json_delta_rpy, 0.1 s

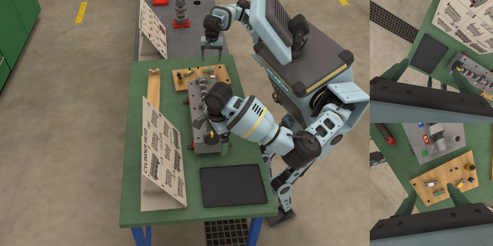R 281 -427 196, 1 0 -100, 90 -43 1, 77. L 549 212 338, 0 0 -100, 0 -100 0, 110. Base. Camera 895 898 1229, -22 -66 -72, -93 36 -4

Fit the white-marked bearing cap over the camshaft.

{"right": {"position": {"x": -7.4, "y": -9.2, "z": -18.0}, "rotation": {"roll": 0.0, "pitch": -0.2, "yaw": -0.4}}}
